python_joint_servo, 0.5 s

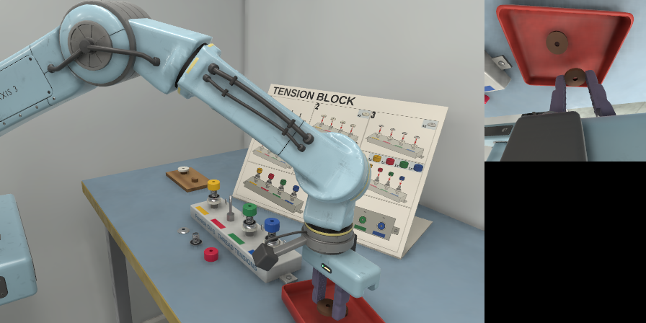R joints 46 58 1 66 -19 66 -63, 518 -465 51, 0 1 -100, -1 -100 -1, 28. Torso joints 519. Camera 161 -804 427, 51 79 -34, 84 -54 0
arm.servo_j([0.804, 1.010, 0.020, 1.157, -0.328, 1.149, -1.092])
arm.gripper.move(0.028)
torso.move(0.519)

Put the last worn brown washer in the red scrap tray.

arm.servo_j([0.802, 1.026, 0.023, 1.158, -0.326, 1.133, -1.091])
arm.gripper.move(0.000)
